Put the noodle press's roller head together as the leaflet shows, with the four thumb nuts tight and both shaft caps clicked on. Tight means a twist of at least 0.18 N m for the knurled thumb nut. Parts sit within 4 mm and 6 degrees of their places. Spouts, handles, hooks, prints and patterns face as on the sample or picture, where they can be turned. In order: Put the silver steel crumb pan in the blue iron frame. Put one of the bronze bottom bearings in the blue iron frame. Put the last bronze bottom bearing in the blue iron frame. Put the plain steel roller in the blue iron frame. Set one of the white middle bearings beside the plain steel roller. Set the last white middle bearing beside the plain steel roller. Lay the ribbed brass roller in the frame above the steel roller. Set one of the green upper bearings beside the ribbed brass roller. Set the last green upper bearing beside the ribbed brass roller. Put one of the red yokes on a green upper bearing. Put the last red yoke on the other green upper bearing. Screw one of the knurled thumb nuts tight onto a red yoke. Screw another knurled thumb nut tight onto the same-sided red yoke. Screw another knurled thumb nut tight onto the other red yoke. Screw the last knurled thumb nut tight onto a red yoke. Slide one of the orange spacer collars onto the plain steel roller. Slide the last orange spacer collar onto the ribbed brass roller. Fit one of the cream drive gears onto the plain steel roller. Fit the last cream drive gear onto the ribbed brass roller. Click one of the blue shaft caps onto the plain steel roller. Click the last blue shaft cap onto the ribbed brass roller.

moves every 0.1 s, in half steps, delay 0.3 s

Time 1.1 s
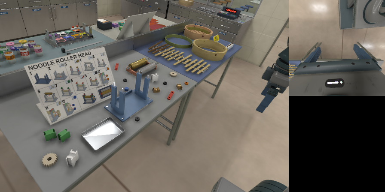C539 R618594366500600499441500419110e614530278

hold
R488504501500496500500
R469508500500492500460
R441514501500486500460
R414520506500478500460
R394526507500474500460
R381530505500472500500
R379530504500470500500
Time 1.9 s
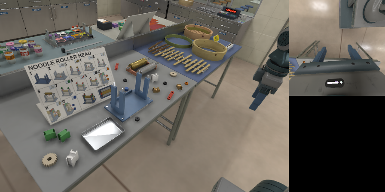C539 R606597367500600499450500414061e613530280

R378530506499468502500
R377530505501468503500
R377530505501470503500
R377530505499470502500
R377530507500468500500
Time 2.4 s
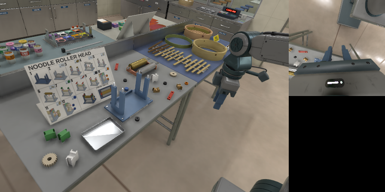C539 R577605369501600499474499404031e608529287

R377530507502468501500
R378530506501470503500
R378534506501470503500
R378536506499468502500
R381538505500468500500
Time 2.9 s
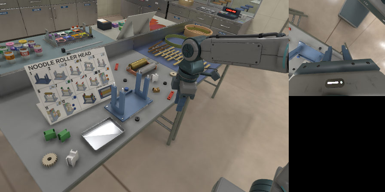C539 R543613370501600500503500400031e593529300

R383542506502470501500
R383548506501470503500
R386552507501470503500
R394562507502470501500
R403576505502468501500
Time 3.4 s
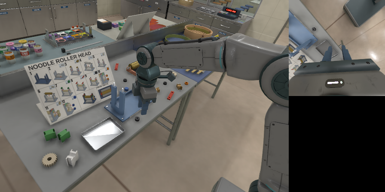C539 R510624372501600500532499405031e572536313

R423592506499468502500
R448608505499470502500
R475612505502472501500
R491606504502474501500
R499586502501480503500
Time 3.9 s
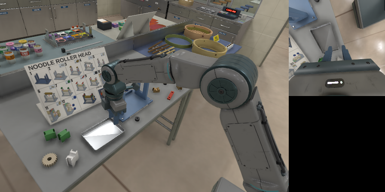C539 R485645374501600499558499418031e551550325

R502560501502488501500
R502532501502494501500
hold
hold
hold
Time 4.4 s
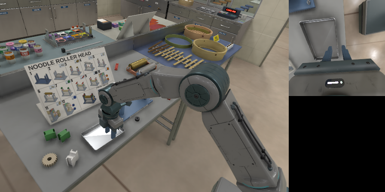C539 R483668374500600500572500431031e543560332

hold
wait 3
R512492513
R520488522
R521500520
R514516512498500499500
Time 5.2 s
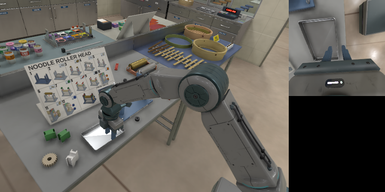C539 R483669374500600500572500431031e543560332

R504516504
hold
R500500500
hold
hold
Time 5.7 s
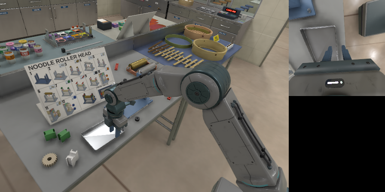C539 R487670378500600499572499431031e545561335

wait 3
R493488492
R487480482
R485494481500498500500
R490514488
R496514496499500502500
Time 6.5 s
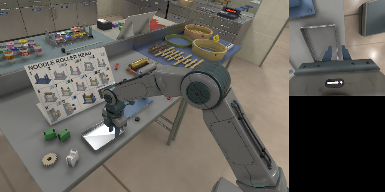C539 R486668377500600500572500431031e545560334

hold
hold
hold
hold
hold
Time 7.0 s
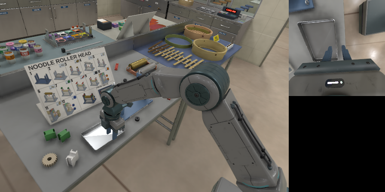C539 R484669374499600499573500431031e544560334

hold
R501514503
R501528503503500499500
R501540503
R502544501
R501540503
R499528502
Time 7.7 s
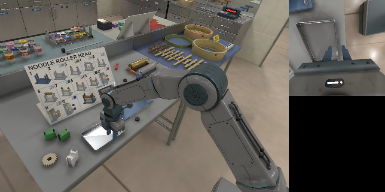C539 R484672375500600500573500431031e543562334

R500514500
hold
hold
R500500500500500500468
hold
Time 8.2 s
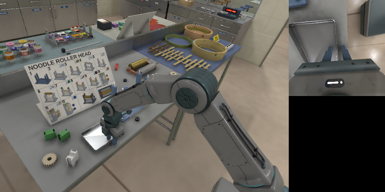C539 R484681375500600500573500431031e540566336

hold
hold
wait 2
R500484500
R501466498e509482487
R502442496500498500500e516470481
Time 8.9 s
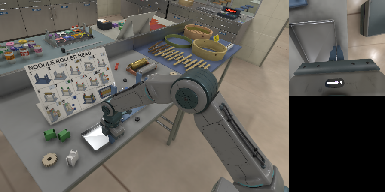C539 R484681375500600500573500431002e540566336

R505428491500496500500e522462478
R515426465502494501500
R530434437500494500500
R540448417500494500500
R544464408500494500500
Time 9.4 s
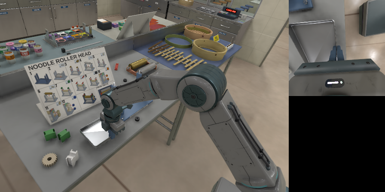C539 R485668374500600500574500433002e545557330

R547474403500494500500
R547478403500494500500
R546480405500494500500
R544480408499494497500
R538482421499494497500
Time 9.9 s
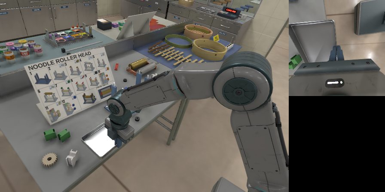C539 R496657349500600501578501437002e558542315

R531486435500496500500
R522490453
R516492468500498500500
R508496484
hold
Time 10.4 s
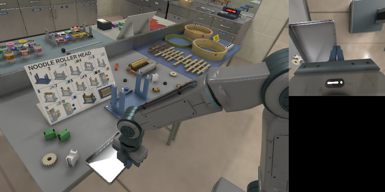C539 R505653329500600501581500441002e567536306

hold
hold
R500496500
R500486500e499486497
R500470500e499470497
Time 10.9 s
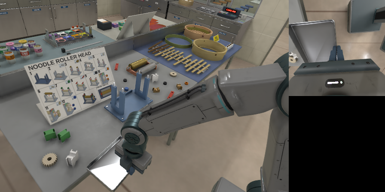C539 R507652325501600501581500441002e570535304

R499456502e501460498
R499448502e506456496
R500448500e505456498
R500452500e504456500
R500458500e500458500
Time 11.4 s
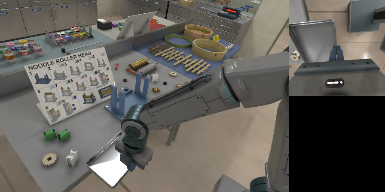C539 R507644325501600501581500441002e570529304

R500458500e500458500
R500458500e500458500
R500458500e500458500
R500460500e500458500
R500464500e497460501
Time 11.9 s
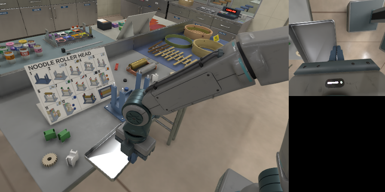C539 R507632325501600501581500441002e571517303

R500474500e492466503
R500488500
hold
hold
hold
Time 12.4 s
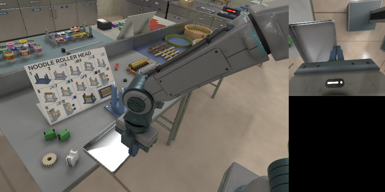C539 R507623325501600501581500441002e570506304

hold
hold
B500500496
B500500489
B500500479
R501498503 B500500470
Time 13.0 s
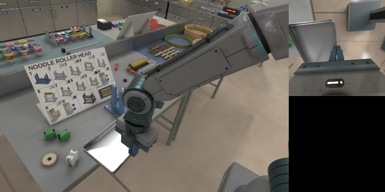C539 R507623325501600501581500441002e570506304

B500500463
B500500456
B500500450
B500500444
R501498503 B500500438
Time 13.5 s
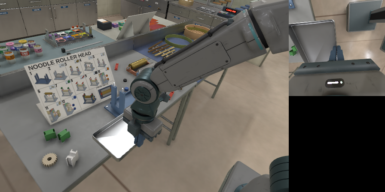C539 R512623335501600500575500434002e572506307

B500500433
B500500428
B500500424
B500500421
B500500418
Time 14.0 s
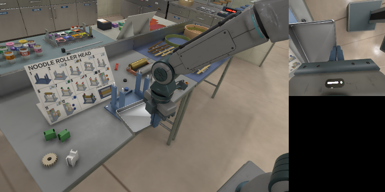C539 R527623357501600500558500418002e578506316

B500500417
B500500416
B500500417
B500500418
B500500420
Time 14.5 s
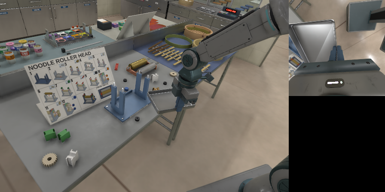C539 R553623379501600500531500405002e590506325

B500500422
B500500425
B500500430
B500500435
B500500441
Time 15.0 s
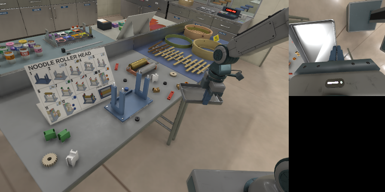C539 R588623394501600500498500400002e606506330

B500500447
B500500455
R498500499 B500500462
B500500469
B500500476
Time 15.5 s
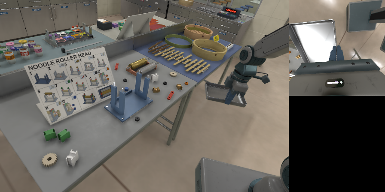C539 R611623396501600500478500402002e615506330

B500500484
R498498499 B500500493
B504500499
B512500501
B523500501
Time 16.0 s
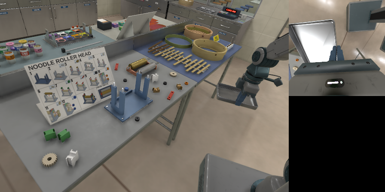C539 R622623396501600500469500405002e621506330

B534500501
B544500501
R501500503 B551500501
B558500501
B562500500
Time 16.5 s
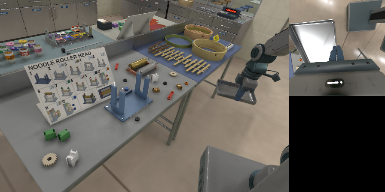C539 R625623406501600500469500405002e623506338

B565500500
B567500500
B566500501
B563500501
B558500501
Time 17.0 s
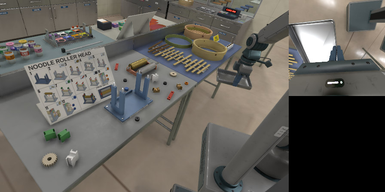C539 R635623438501600500469500405002e633506369

B552500501
B544500500
B535500500
B525500500
B514500500
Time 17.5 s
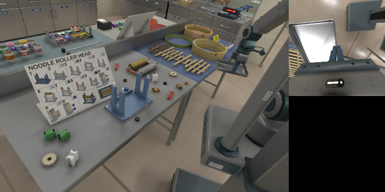C539 R645623469501600499469500405002e644506401

B505500501
B500500506
B499500515
B500500525
B500500533
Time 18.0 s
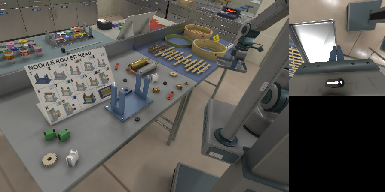C539 R647623478501600500470500405002e647506412

B500500540
R498498499 B500500547
B500500554
B500500560
B500500566
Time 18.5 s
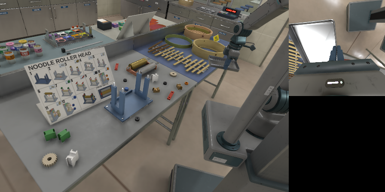C539 R635623478501600500480500402002e642506412

B500500571
B500500576
R498500499 B500500579
B500500581
R500498500 B500500582
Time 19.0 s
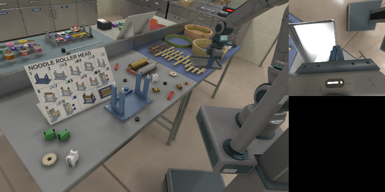C539 R604623472501600500508500400002e628506411

B500500583
B500500583
B500500582
B500500580
B500500576
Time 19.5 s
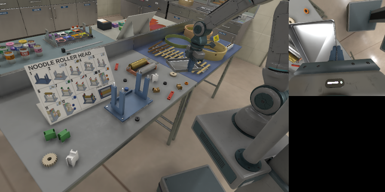C539 R575623458501600500535500406002e617506407

B500500572
B500500567
B500500562
B500500556
B500500549
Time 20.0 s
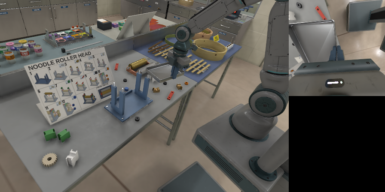C539 R551623435501600500560500420002e606506398

B500500541
B500500533
R501500503 B500500525
B500500517
R501498503 B500500508
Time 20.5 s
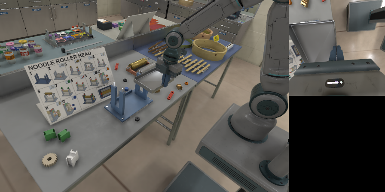C539 R539623417501600501574500433002e599506390

hold
hold
hold
hold
R502512501
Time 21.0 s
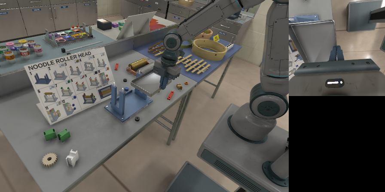C539 R537623413501600501577500436002e598506388

R505528503
R507546504
R509562505
R511578505
R510590507499502502500
R506596505
